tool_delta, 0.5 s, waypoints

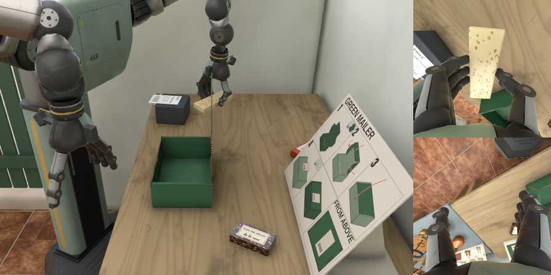R -256 463 635, 0 100 0, 43 0 90, 126, tips 0 -75 145, 23 74 147, 0 74 147, -23 74 147. L 24 553 1232, -9 99 10, 72 14 -68, 45, tips 0 33 145, 23 -29 147, 0 -29 147, -23 -30 147. Base. Camera 1465, 0 50 87, 100 0 0

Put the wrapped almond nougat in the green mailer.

R500499501500500500500 L352500499502499462485t500484496i500508498m500508498r500508498 B500500500
